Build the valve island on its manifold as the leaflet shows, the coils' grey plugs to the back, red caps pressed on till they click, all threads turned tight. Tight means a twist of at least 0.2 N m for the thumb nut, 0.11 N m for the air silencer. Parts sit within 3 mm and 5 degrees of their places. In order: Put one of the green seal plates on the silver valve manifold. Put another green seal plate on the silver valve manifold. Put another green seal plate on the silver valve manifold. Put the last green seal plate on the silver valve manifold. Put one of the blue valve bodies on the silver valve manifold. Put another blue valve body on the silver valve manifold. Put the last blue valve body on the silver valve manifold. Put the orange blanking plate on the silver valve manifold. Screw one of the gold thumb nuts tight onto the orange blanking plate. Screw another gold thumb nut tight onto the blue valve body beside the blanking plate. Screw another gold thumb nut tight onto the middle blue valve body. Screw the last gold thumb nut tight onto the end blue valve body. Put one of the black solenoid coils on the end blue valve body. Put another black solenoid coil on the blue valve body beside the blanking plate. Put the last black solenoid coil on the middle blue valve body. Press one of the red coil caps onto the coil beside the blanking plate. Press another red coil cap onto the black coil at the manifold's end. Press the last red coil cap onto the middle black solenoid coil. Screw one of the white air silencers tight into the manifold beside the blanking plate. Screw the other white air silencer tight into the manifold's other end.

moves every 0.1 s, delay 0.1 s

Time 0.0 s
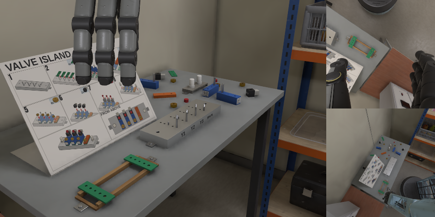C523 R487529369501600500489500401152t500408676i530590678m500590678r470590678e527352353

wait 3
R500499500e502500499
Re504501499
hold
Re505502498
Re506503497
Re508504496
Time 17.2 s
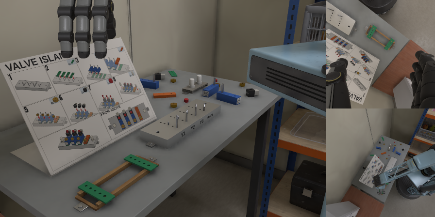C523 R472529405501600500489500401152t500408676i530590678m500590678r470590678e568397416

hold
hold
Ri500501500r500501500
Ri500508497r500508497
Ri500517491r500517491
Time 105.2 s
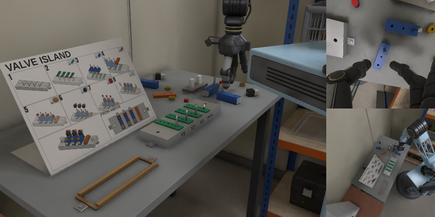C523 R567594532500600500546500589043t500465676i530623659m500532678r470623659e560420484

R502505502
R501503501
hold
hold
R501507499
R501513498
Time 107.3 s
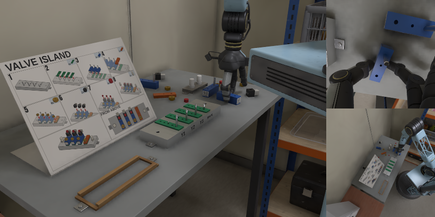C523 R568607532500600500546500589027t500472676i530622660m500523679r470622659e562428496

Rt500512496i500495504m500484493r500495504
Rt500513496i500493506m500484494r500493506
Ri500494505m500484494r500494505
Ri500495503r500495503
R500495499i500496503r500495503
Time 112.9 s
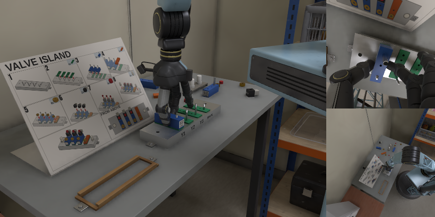C523 R509599465499600501540499592024t500474675i530594676m500521677r470608670e532421431

R501500500
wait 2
Rt500508498m500489497
R500499500t500502499m500497499
R500498500t500499500m500501500
R500496500
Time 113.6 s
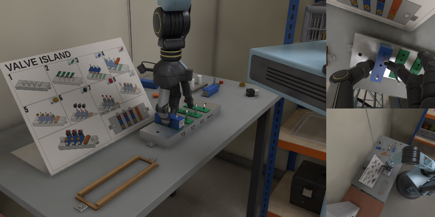C523 R509599465499600501540499592026t500473675i530594676m500523678r470608670e532421430

R501488500t500499500
R502480502500498500500t500501500
R506476512501489500500t500498500m500501500
R512478523501479500500t500494500i500507497m500507500r500504497
R516484533500471499500t500490500i500518490m500511500r500508495
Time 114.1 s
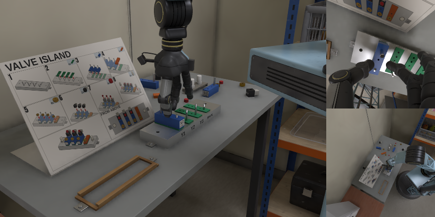C523 R511590470499600502526498596030t500471676i530596676m500525678r470608670e539415430

R519489537500467499500t500488500i500520489m500513500r500506496
R519494538500465499500t500487500i500518488m500513500r500511491
R519496538500465499500t500487500i500513490m500512500r500510492
R519497538500465499500t500487500i500505495m500512500r500509492
R519498538501465499500t500488500i500508493m500512500
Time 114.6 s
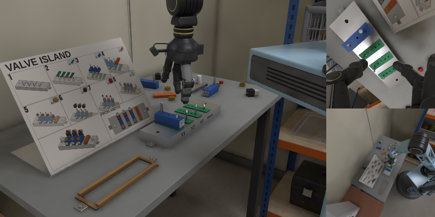C523 R521587488499600501467499594067t500454676i530617664m500544678r470622660e549411449

R519498538501465499500t500488500m500512500r500503497
R519498538500465499500t500488500m500511500
R519498538500465499500t500488500m500511500
R520498538500465499500t500492500i500505496
R519498538501465500500e521501530
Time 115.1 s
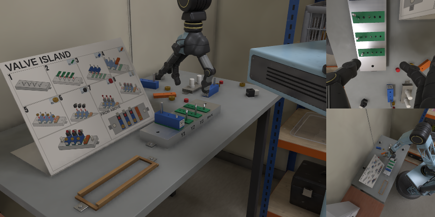C523 R530586507500600501418499557099t500437676i530622660m500560678r470624657e559411467

R519498538501465500500i500503497
R519498538500465499500
R520498537500465499500
R519498538500466500500
R519498537500466500500
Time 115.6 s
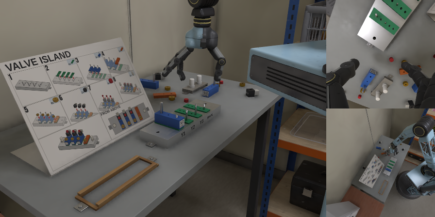C523 R539585526500600500400500499102t500436676i530625657m500562678r470624657e572413482

R519498538500465500500
R519498537501465499500
R520500538501465499500
R519502537500466500500
R518506535500467500500
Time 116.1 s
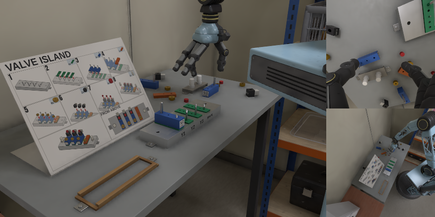C523 R549585544500600500419500441102t500436676i530625657m500562678r470624657e586416496

R516510532500470500500
R510514522501479500500
R506517512500489500500
R502517504500496500500
R501516501
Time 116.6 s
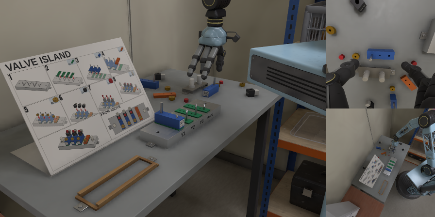C523 R554591554500600499443499418102t500436676i530625657m500562678r470624657e593424507

R500515500501500500500
R500513499
R500508500
hold
hold
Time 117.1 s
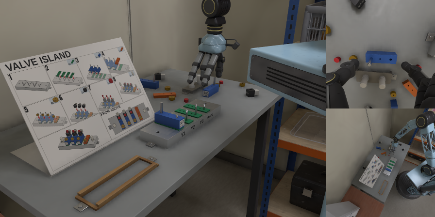C523 R554597554500600500443500418102t500436676i530625657m500562678r470624657e591427510

hold
R499508499
R498515499
R498519499
R499517500
R500516499e491511506
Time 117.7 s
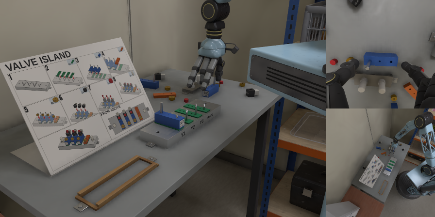C523 R553602554500600500443500418102t500436676i530625657m500562678r470624657e588431513

R500514500t500503500m500498500e491509505
R499509500t500506500m500495500
R500504500
Rm500495500
R500500500m500495500
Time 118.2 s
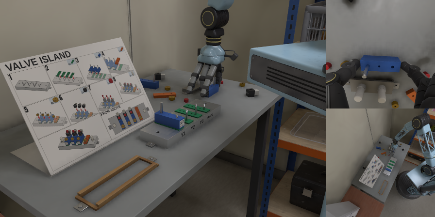C523 R553607554500600500443500418093t500440676i530625657m500557678r470624657e586434514

Rm500495500
Rt500502500m500499500
Rt500503500
Rt500499500m500498500
Rt500504500i500497502m500491500r500498502
Rt500509500i500493506m500483499r500493506
Rt500512500i500493506m500480498
Ri500492506m500482498r500492506
